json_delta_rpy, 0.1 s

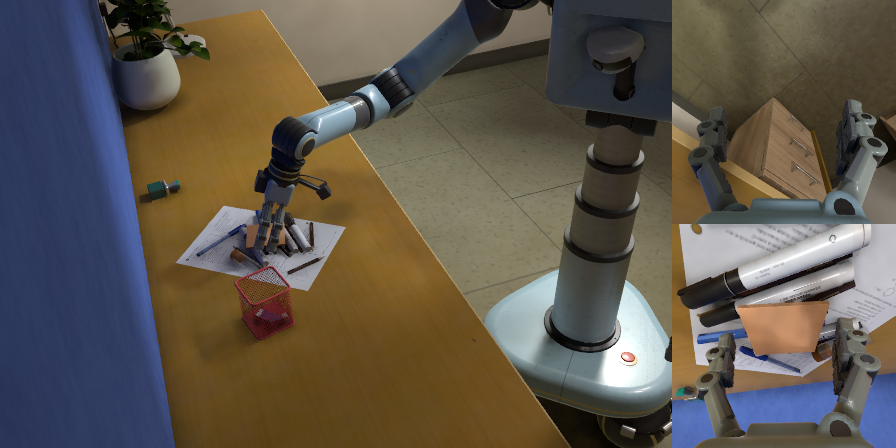R 520 -609 24, 23 -30 -93, 84 54 3, 94. L 613 241 82, -5 0 -100, 0 100 0, 104. Camera 1462 111 914, -69 -40 -60, -45 89 -7

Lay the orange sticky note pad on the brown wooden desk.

{"right": {"position": {"x": 0.1, "y": 0.9, "z": -0.8}, "grip": 0.59}}
